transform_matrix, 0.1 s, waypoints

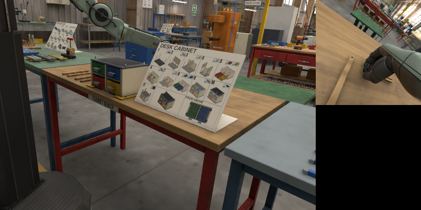R 629 497 880, 3 4 -100, 59 80 5, 18, tips 19 36 149, 32 73 150, 8 74 150, -13 49 75. Base. Camera 885 -851 1233, -24 91 -34, 96 28 6
matrix: -0.804 0.594 0.030 0.629 0.595 0.803 0.039 0.497 -0.001 0.049 -0.999 0.880; gripper: 0.018; thumb: 0.019 0.036 0.149; index: 0.032 0.073 0.150; middle: 0.008 0.074 0.150; ring: -0.013 0.049 0.075
base: 0.000 0.000 0.000

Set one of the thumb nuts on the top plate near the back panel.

matrix: -0.805 0.593 0.035 0.629 0.594 0.803 0.043 0.497 -0.002 0.056 -0.998 0.879; gripper: 0.003; thumb: 0.021 0.054 0.143; index: 0.030 0.064 0.147; middle: 0.008 0.066 0.147; ring: -0.013 0.049 0.071
base: 0.001 0.000 0.000
